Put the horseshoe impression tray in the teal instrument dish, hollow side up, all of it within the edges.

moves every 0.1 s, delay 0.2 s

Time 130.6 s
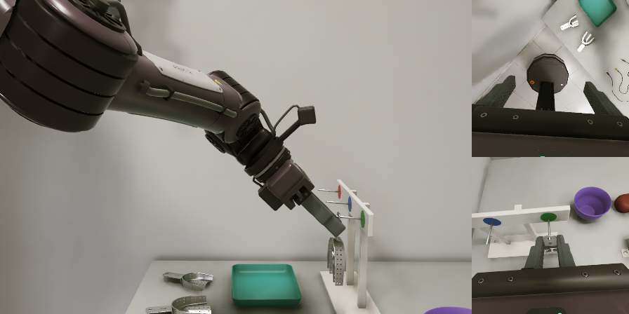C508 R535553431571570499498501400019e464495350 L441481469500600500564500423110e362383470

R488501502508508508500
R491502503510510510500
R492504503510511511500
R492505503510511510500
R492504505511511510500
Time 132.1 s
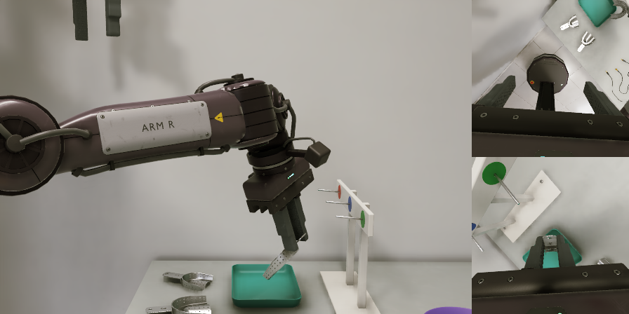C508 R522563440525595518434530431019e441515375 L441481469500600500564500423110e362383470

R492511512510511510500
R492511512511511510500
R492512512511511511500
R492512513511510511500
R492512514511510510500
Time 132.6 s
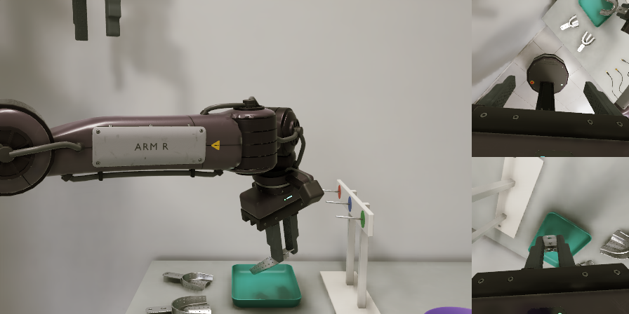C508 R518570447511594534416527453019e437515384 L441481469500600500564500423110e362383470

R492513514510511510500
R492513513510511510500
R493513512511511511500
R494513511511511511500e508494505
R495511510511510510500
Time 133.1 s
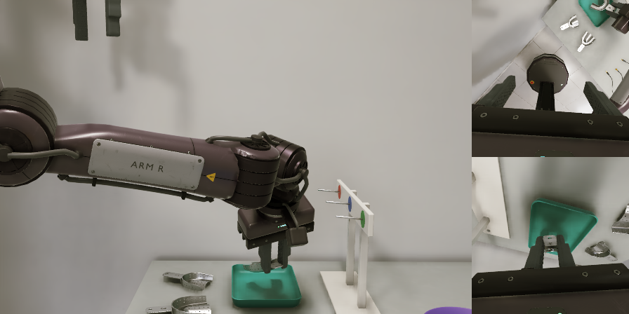C508 R515578454500586551404515476019e436513391 L441481469500600500564500423110e362383470

R496510506510510510500
R496505504508508508500
R497502502505505505500
hold
R499499499501501500500
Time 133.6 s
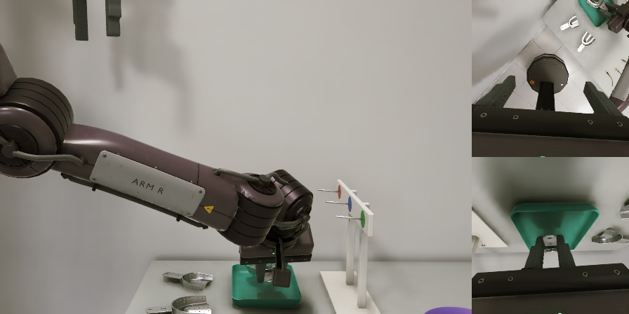C508 R513583457496576564400501493019e439511392 L441481469500600500564500423110e362383470

hold
hold
R497502500499500500500
R497505499
R497508499499500500500
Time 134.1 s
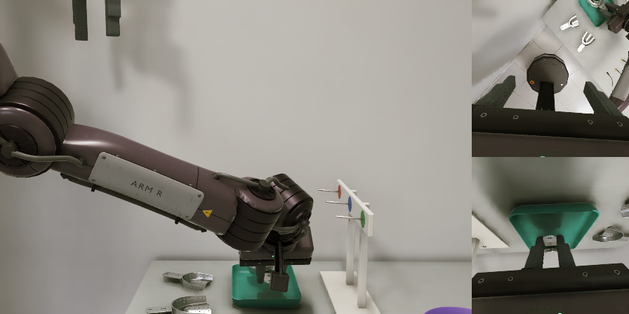C508 R513583457496576565400500494019e439511392 L441481469500600500564500423110e362383470

R498508499
R498506499
R499503500
R498501500
R498500499499501500500
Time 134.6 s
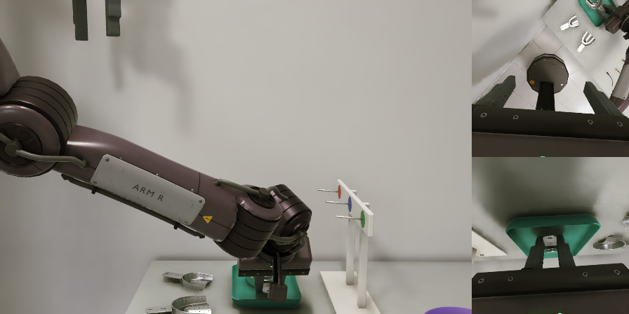C508 R513588457496577564400500494019e440511391 L441481469500600500564500423110e362383470

hold
hold
R498500500499500500513
hold
hold
hold
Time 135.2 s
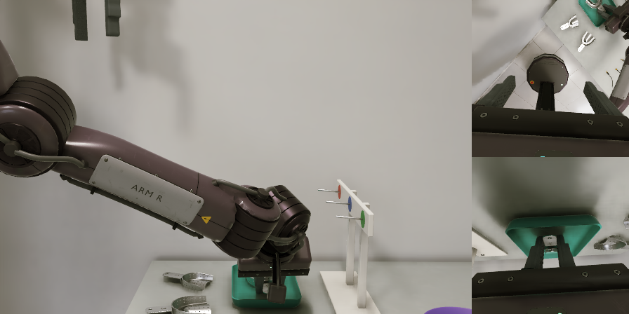C508 R513588457497577564400501494019e440511391 L441481469500600500564500423110e363383470

R499497500
R498489501
R497479503500500500514
R498469509
R498464515
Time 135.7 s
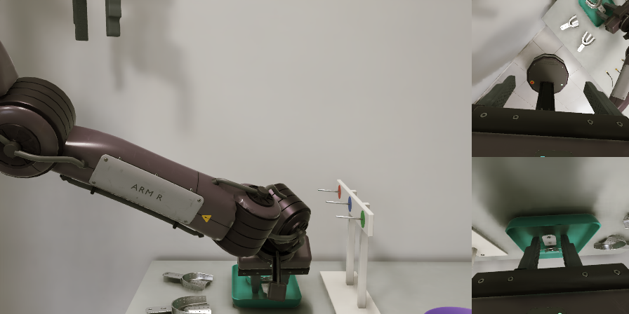C508 R513585457497577563400500495039e437512393 L441481469500600500564500423110e362383470

R497466517
R497474514
R499485508
hold
hold
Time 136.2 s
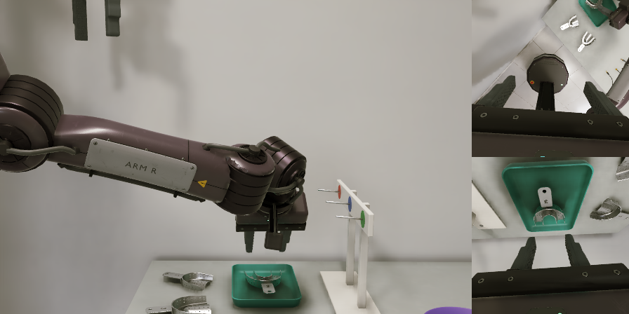C508 R512569465497577563400500495046e434510399 L441481469500600500564500423110e362383470

hold
R498499499
hold
hold
hold
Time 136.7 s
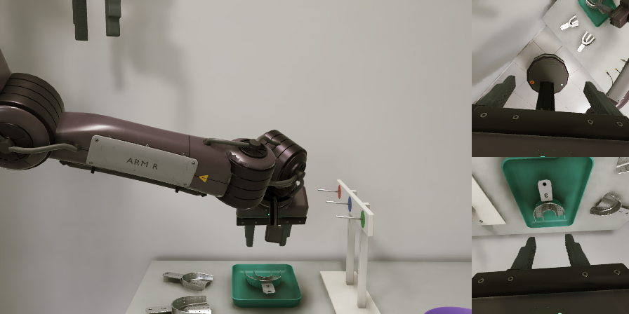C508 R512569464497577563400500494046e434510399 L441481469500600500564500423110e362383470

hold
hold
hold
hold
hold
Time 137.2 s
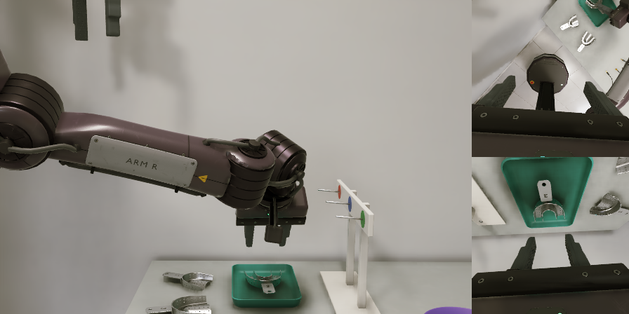C508 R512569465497577564400500494046e434510399 L441481469500600500564500423110e362383470

hold
hold
hold
hold
hold
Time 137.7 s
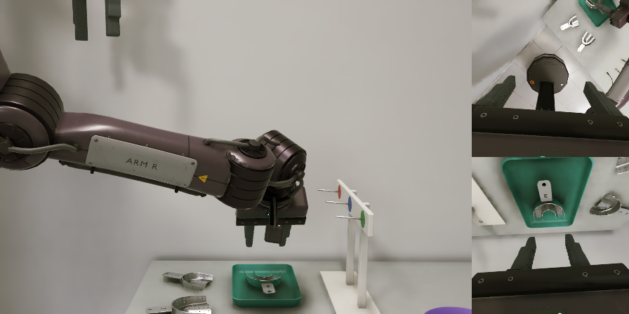C508 R512569465497577564400500494046e434510399 L441481469500600500564500423110e362383470

done
